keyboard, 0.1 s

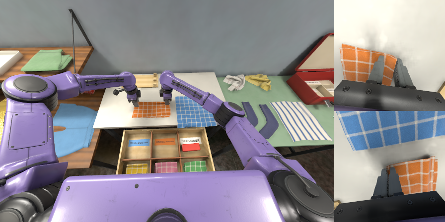R 2 615 451, 0 100 0, 4 0 -100, 7. L -205 614 443, 0 100 0, -4 0 100, 27. Base. Camera 749, 0 85 53, 100 0 0

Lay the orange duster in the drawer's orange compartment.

R> w3 z33 L> w3 z14
